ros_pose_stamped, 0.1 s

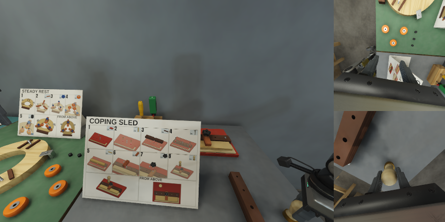R 152 -456 53, 0 0 -100, 47 -88 0, 36. L 449 320 324, 0 0 -100, 87 -50 0, 58. Base. Head -17 29. Camera 127 -27 484, 84 -26 -48, -30 -96 0
right_pose: {position: {x: 0.1522, y: -0.4563, z: 0.0534}, orientation: {x: 0.970, y: 0.244, z: 0.000, w: 0.000}}
right_gripper: {position: 0.0361}
left_pose: {position: {x: 0.4490, y: 0.3202, z: 0.3240}, orientation: {x: -0.865, y: -0.502, z: 0.000, w: 0.002}}
left_gripper: {position: 0.0579}
base: {forward: 0.0000, left: 0.0000, turn_left: 0.000}
head: {pan: -0.300, tilt: 0.504}

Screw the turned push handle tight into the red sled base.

right_pose: {position: {x: 0.1544, y: -0.4560, z: 0.0624}, orientation: {x: 0.968, y: 0.253, z: 0.000, w: 0.000}}
right_gripper: {position: 0.0263}
left_pose: {position: {x: 0.4492, y: 0.3199, z: 0.3240}, orientation: {x: -0.865, y: -0.502, z: 0.000, w: 0.002}}
head: {pan: -0.298, tilt: 0.504}
